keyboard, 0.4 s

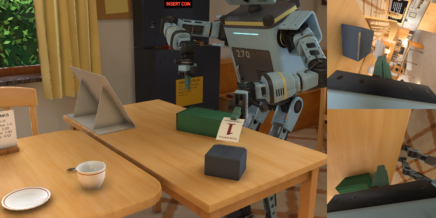R 122 389 1889, 0 100 -1, 57 1 82, 0. L 248 375 1256, -40 26 -88, -10 -97 -24, 0. Base. Camera 541, 0 26 97, 100 1 0

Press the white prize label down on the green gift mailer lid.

L> z3 B 3 -4 1.7
